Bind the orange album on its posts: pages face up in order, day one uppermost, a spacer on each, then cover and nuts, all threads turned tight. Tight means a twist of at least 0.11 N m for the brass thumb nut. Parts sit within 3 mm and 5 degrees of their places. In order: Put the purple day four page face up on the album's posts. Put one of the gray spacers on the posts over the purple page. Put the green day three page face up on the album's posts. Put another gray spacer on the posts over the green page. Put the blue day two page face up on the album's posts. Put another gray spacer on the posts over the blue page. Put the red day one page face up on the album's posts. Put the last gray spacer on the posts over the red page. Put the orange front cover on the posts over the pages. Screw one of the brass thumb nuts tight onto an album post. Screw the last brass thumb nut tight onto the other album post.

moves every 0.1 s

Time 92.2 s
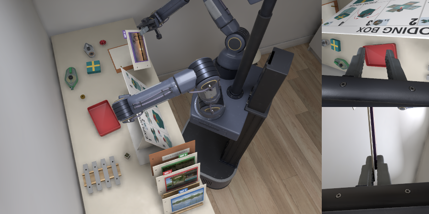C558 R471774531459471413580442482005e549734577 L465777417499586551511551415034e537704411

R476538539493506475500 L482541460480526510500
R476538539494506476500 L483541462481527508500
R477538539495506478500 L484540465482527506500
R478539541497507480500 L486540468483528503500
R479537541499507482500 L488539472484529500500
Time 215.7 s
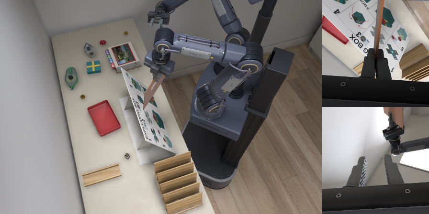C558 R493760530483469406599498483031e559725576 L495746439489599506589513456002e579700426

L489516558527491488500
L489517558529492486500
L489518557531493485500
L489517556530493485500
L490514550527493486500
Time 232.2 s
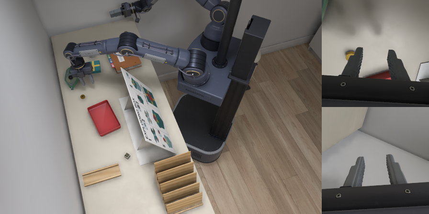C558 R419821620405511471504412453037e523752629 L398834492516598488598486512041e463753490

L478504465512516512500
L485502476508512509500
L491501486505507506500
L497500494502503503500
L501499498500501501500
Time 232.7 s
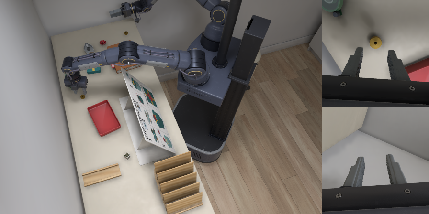C558 R419821620405511472504412453037e523752629 L390836480500600500600500492041e465752478

hold
hold
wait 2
L501501501
L501503502
L501508503
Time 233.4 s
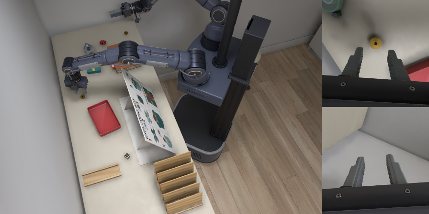C558 R419821620405511472504412453037e523752629 L390837480500600500600500492041e464752479

L502513503
L502517502
L501518501
L501515500
L502511500
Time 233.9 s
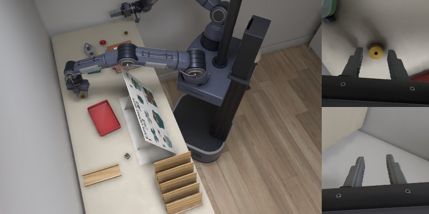C558 R419821620405511472504412453037e523752629 L390846481500600499600500492041e463757479

L502506500
L502503500
L501501500
hold
hold
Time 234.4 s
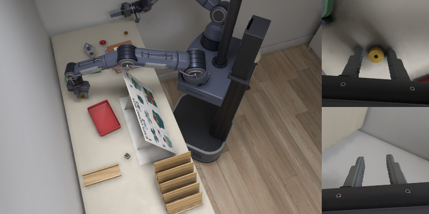C558 R419821620405511472504412453037e523752629 L390848481500600499600500492041e462758479

hold
hold
hold
L502498500
hold
hold
hold
R501499500500500500464 L502499500500500500460
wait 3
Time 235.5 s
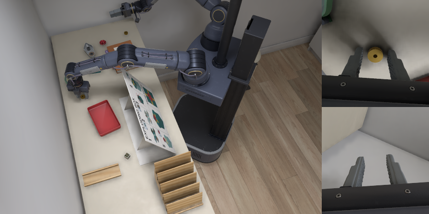C558 R419821620405511472504412453037e523752629 L390848481500600500600500492038e463758479

hold
hold
hold
hold
hold
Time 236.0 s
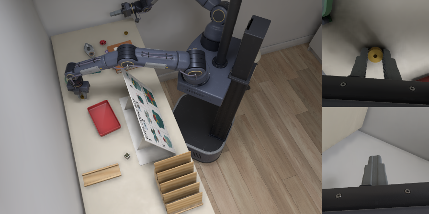C558 R419820620405511472504412453000e523752629 L390848481500600500600500492024e463758479

hold
R502500497501499500500 L501497500
R504501492504497501500 L501494500
R509502483509495501500 L502488501
R514505473515492501500 L503482502
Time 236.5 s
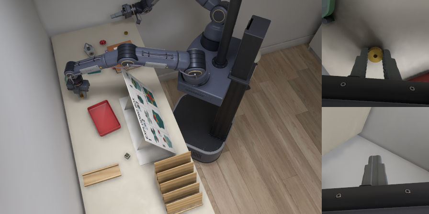C558 R421822615406514467507417445000e522751628 L390845481500600500600500492024e463756479

R521506466520490502500 L507478505500497500500
R528507461524488502500 L515478512500493500500
R533508459526488501500 L524481520500489500500e513468503
R534508462527489501500 L533488527500485500500
R533509462528488501500 L539492533500481500500
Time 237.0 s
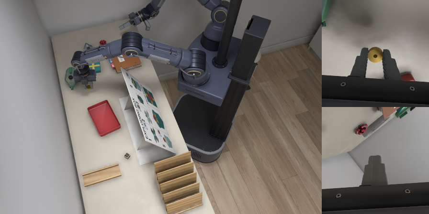C558 R437826593414530458525452416000e522740619 L402836491500600500599500512024e469740481

R530509464529488501500 L542494535500480500500
R527509466529489501500 L543495536500479500500
R525511468527490500500e496483459 L544495537500479500500
R520514474522491500500e492491454 L544495537500479499500
R514516482516494500500e489500457 L544495537500479499500
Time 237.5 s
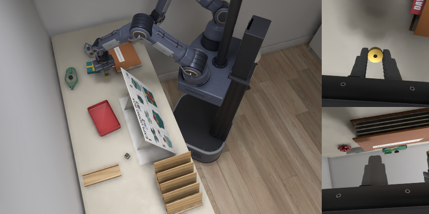C558 R450833577422548461542495409000e521730598 L425834511500600500587500550024e480724491

R508516490509497500500e489507469 L542496536500479500500
R504514496e489511481 L541497534500480500500
R502511499e491511489 L535500529500483500500e516489524
R501507500500500500500e493508491 L526504522500487500500e512494525
R501504500e495506491 L518506514500492499500e507499521
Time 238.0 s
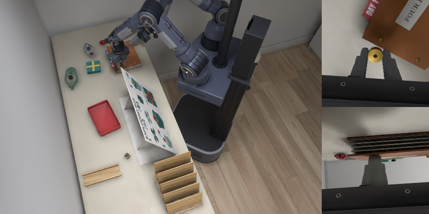C558 R451839575422550462544500410000e516734587 L443834527500600500567500574024e490717504

R501503500e496505491 L509505507e503502514
Re497504494 L503504502500499500500e500502507
R502503500 Le499501503
hold
hold
L499500502
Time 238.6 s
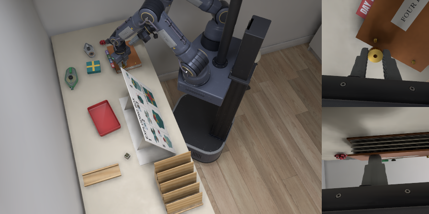C558 R451839575422550462544500410000e515735584 L445836528500600500566500575024e491717508

L497500503e499503506
L495501505e499505510
L493502506501500501500e498506510
L495503505e497505509
L497503503e498504508
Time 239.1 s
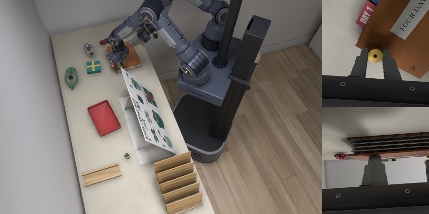C558 R451839575422550462544500410000e515735584 L442837530500600500566500575024e490719512

L499503502e499504508
L500504500e499504507
L501503499e498503504
L501503500e498503502
Le499502500
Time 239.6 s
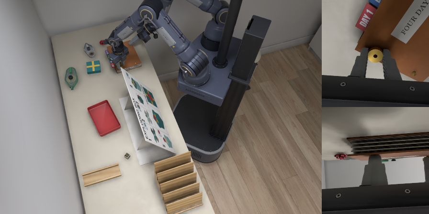C558 R451839575422550462544500410000e515735584 L441839531500600500566500575024e489721515

hold
hold
hold
L501500500500524500504
L502500500500548500500
L502500501500557500500
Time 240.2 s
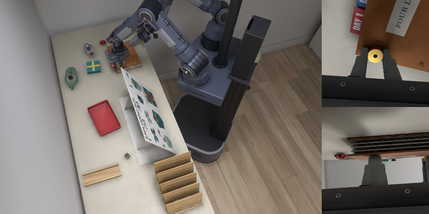C558 R451839575422550462544500410000e515735584 L441839531500600500588500547024e488721511

L502500501500556500500
L502500501500556500500
R502503501 L502500501500557500500e490504478
L502499501500557500500
L502499501501558500500
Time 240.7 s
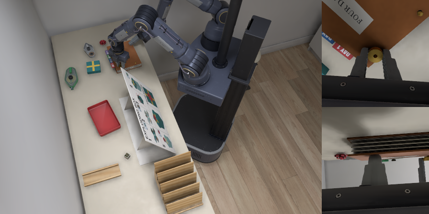C558 R451839575422550462544500410000e515735584 L441840530500600500583500445024e484722500

R502503500 L502499501501558499500
L502499500500558499500
L502499500500557500500
L502499500500557500500
L502499500500556500500
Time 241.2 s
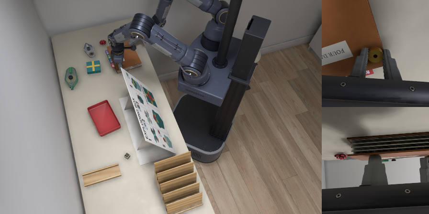C558 R451839575422550462544500410000e515735584 L441840530500600500488500401024e480725491

L501499500500556500500
L501499500500557500500e492510483
L501499500500556500500
L501499500500557500500
L501499500500556500500
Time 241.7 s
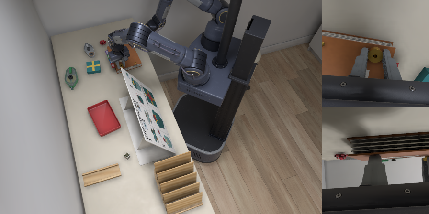C558 R451839575422550462544500410000e515735584 L441840530500600500407500463024e477729483

L501499501500557500500
L500499501500556500500
L500499501500558500500
L500499501500557500500e494513486
L501499501501557500500
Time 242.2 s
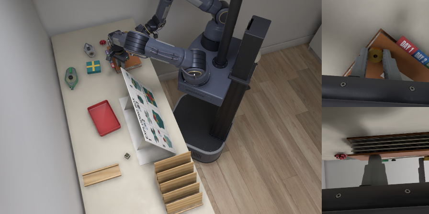C558 R451839575422550462544500410000e515735584 L441840530500600499424500565024e474735476

L501499501501556500500
L501498501500557500500
L501498501500553500500
L501499501500532500500
L501498501500512500500
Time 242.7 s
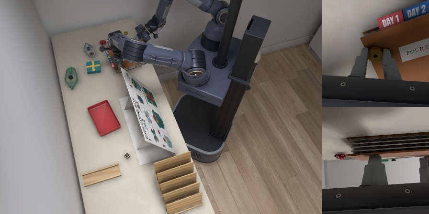C558 R451839575422550462544500410000e515735584 L441840530500600500506500600024e472740471

hold
hold
L502498501500496500510
L502498501500489500506
L502499500500472500500
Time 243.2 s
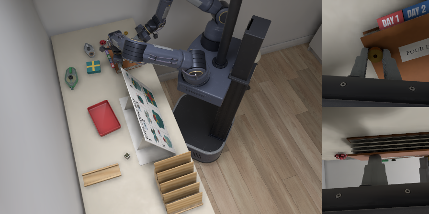C558 R451839575422550462544500410000e515735584 L441840530500600500501500600024e472739472

L501499500500455500500e502494506
L501499500500447500500
L501499500500447500500
L502499500500446500500
L501499500500446500500
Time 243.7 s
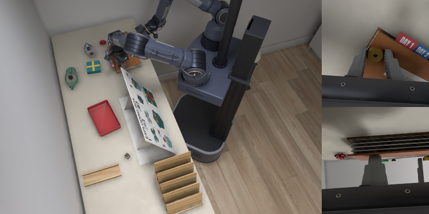C558 R451839575422550462544500410000e515735584 L441839531500600500419500558030e474734476

L501499500499446500500e503493510
L501500500499446500500
L501500500500445500500
L501499500500446500500
L502499500500446500500
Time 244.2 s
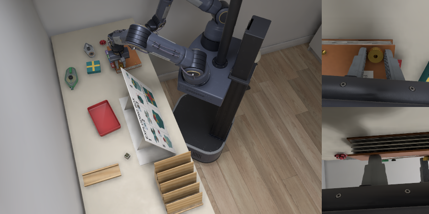C558 R451839575422550462544500410000e515735584 L441840530500600500408500460030e477729483

L501499500500447500500
L501499500500445500500
L501499501500445500500
L502499500500447500500e504495512
L501499500500446500500
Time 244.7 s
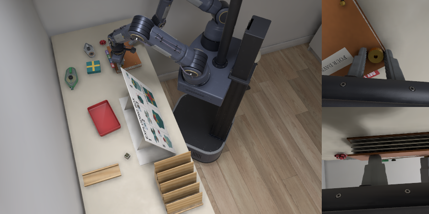C558 R451839575422550462544500410000e515735584 L441840531500600500487500401030e480725490

L501499500500447500500
L501499501500446500500
L501499500500446500500
L501500500500446500500
L501500500500447500500
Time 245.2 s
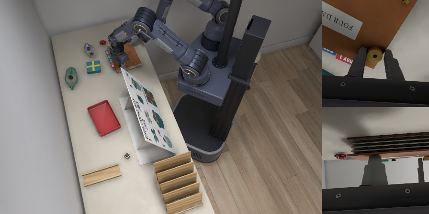C558 R451839575422550462544500410000e515735584 L441840531500600501578500438030e483722499

L501499500500446500500e505498516
L500499500500446500500
L500499500500450500500
L501499501500469500500
hold
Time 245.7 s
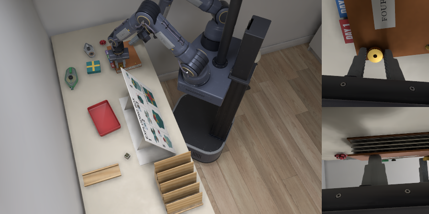C558 R451839575422550462544500410000e515735584 L441839531500600501598500521030e487721508

L501500500499499500500
hold
hold
L501499499
hold
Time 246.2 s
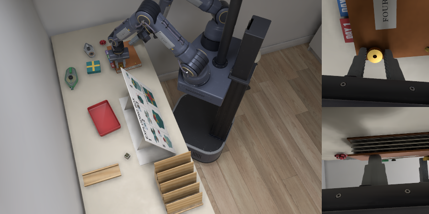C558 R451839575422550462544500410000e515735584 L441840531500600500598500522030e487721508

hold
L501500499
hold
hold
hold
L501499500500504500493
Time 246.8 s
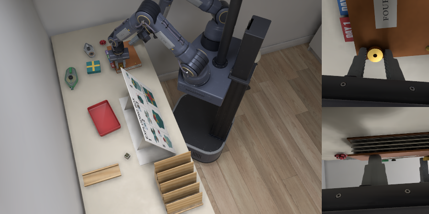C558 R451839575422550462544500410000e515735584 L441840530500600500598500522030e487721508

L501499500500511500500
L501499500501529500500
L501499500501547500500
L501500500500554500493
L501500500500555500500e491505480
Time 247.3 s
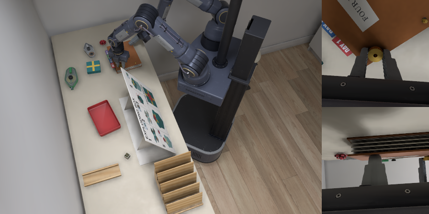C558 R451839575422550462544500410000e515735584 L441840530500600500591500459024e484722502

L502500500500555500500
L502500500500557500493
L502500500500557500504
L502500500500555500500
L502500499500555500500
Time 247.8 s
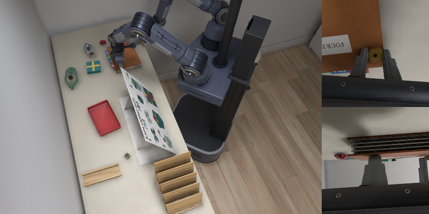C558 R451839575422550462544500410000e515735584 L441840530500600500509500400024e480724492

L502500499500557499500
L502500499500556499500e492510482
L501500499500555500500
L501500499500555500500
L501500499500556500500
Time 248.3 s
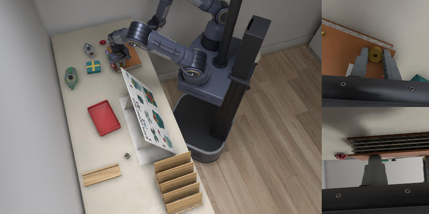C558 R451839575422550462544500410000e515735584 L441840531500600500417500445024e477729484

L501500499500557500500
L501500499500557500500
L500499499500556500500
L500499499500557500500e494512486
L500500499500556501500
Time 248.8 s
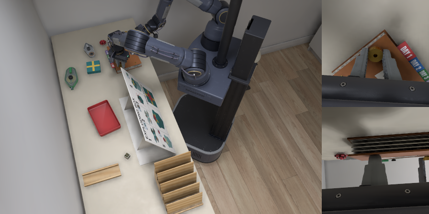C558 R451839575422550462544500410000e515735584 L441840530500600500412500548024e474734477

L500499499500555501500
L500499499500557500500
L500499499500556500500
L501499500500557501500e495513489
L501499500500557501500
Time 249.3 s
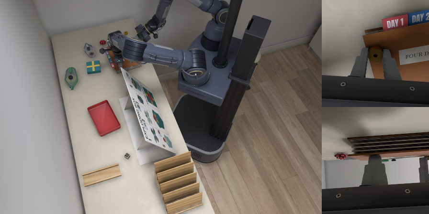C558 R451839575422550462544500410000e515735584 L441840530500600500500500600024e472740471

L501499500500556500500
L501499501500553500500
L501499501500532500500
hold
hold
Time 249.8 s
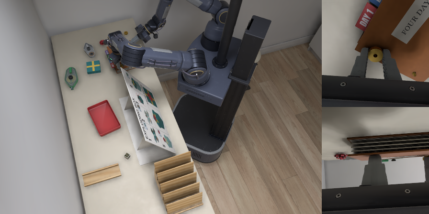C558 R451839575422550462544500410000e515735584 L441840530500600500565500576024e470744468

L501499501500500500500
hold
L501499501500499500510
L501499501500496500507
L501499501500490500500
L501499501500471500500e501497502
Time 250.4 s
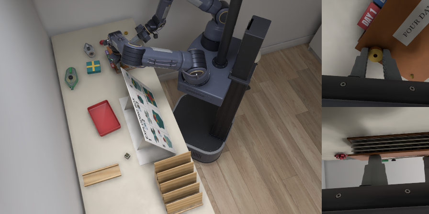C558 R451839575422550462544500410000e515735584 L441840530500600500555500584027e471743468

L501499501500453500500
L501500499500445500500
L501499500500445501500
L502499500500443500500
L501499500500444500500e503492509
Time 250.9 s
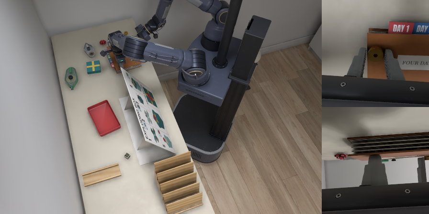C558 R451839575422550462544500410000e515735584 L441840530500600500456500590031e473738473

L501499500500443500500
L501500500500443500500
L501499500500443500500
L501499500500443500500
L502499500499444499500
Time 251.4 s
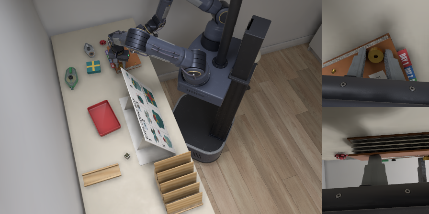C558 R451839575422550462544500410000e515735584 L441840530500600500400500504031e475732479

L501499500500443500500e503493511
L501499500500443500500
L502499500500444500500
L501499500500445500500
L501500500500444500500
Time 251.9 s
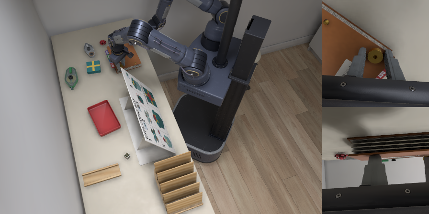C558 R451839575422550462544500410000e515735584 L441840530500600500449500414031e478727486

L501499500500444500500
L501499501500444500500
L501499501500444500500e505496514
L501499501500444500500
L501499500500444500500
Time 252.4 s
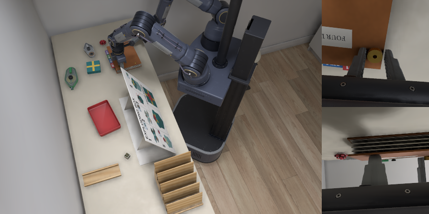C558 R451839575422550462544500410000e515735584 L441840530500600500551500414031e481724494

L501499500500444500500
L501500500500444500500
L501500500500443500500
L501499500500445500500
L501499500500448500500e505498516
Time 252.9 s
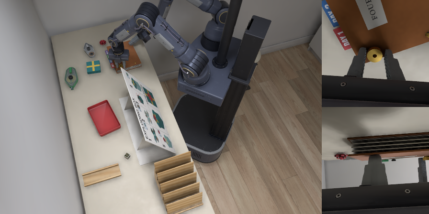C558 R451839575422550462544500410000e515735584 L441840530500600501600500503031e485721505

L501499500500468500500
hold
hold
hold
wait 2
L501500501
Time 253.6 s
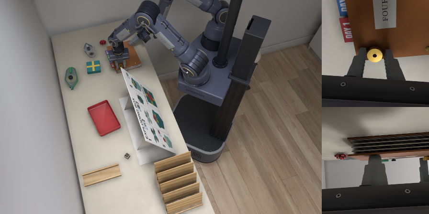C558 R451839575422550462544500410000e515735584 L441840530500600501598500522031e486721507

hold
hold
hold
L501499500500503500493
L501499500500511500500
L501499500500529500500
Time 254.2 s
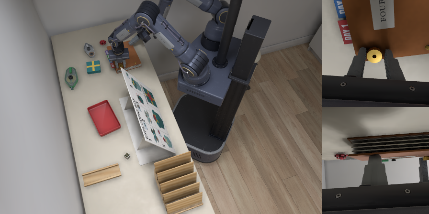C558 R451839575422550462544500410000e515735584 L441840531500600501599500515031e486721507

L501500500500547500500
L501500500500554500493
L502499500500557500493
L502499500500556500500
L501499500500555500493e491507480
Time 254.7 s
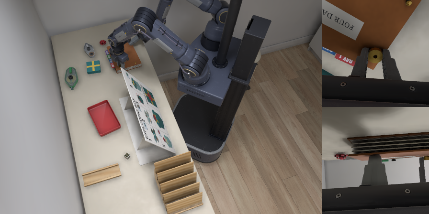C558 R451839575422550462544500410000e515735584 L441840531500600500566500425023e482723498

L501499500500556500504
L501499500500556500500
L501499501500557500500
L501499501500555500500
L501499501500556500500
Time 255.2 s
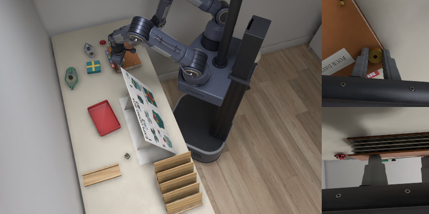C558 R451839575422550462544500410000e515735584 L441840530500600500467500406022e479726489

L501499501500557500500
L501499501500556500500
L501499501500557500500e493512484
L501499501500557500500
L501499501500556500500
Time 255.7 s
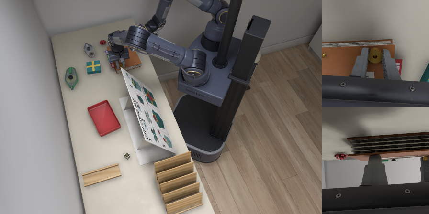C558 R451839575422550462544500410000e515735584 L441840530500600499401500485023e475731480

L501499502500556500500
L501499502500556500500
L501499502500557500500
L502499502500557499500
L502499502500557499500e494514488
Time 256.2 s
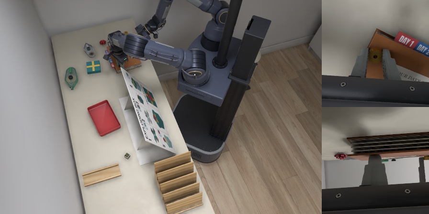C558 R451839575422550462544500410000e515735584 L441840530500600499440500580023e473736475

L502499502500556500500
L502499501500557500500
L502499501500556500500
L502499501500557500500
L502499501500551500500e495513491
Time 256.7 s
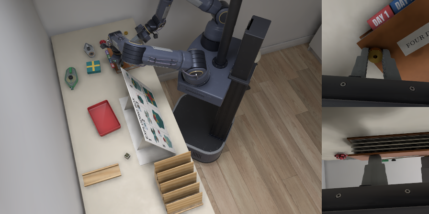C558 R451839575422550462544500410000e515735584 L441840530499600500541500591023e471742469

L502499501500533500500
L501499501500512500500
hold
hold
L501499501500496500510
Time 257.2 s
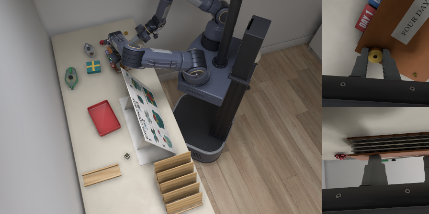C558 R451839575422550462544500410000e515735584 L441840530500600500566500575023e470745467

L501499501500488500508
L501499501500471500500
L501499500500453500500
L501499499500445500500
L502499500500444500500
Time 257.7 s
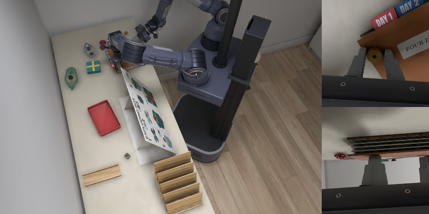C558 R451839575422550462544500410000e515735584 L441840531500600500508500600031e471741471

L502499500500444500500e503492509
L501500500500443500500
L501500500500442500500
L501499500500444500500
L501499500500445500500
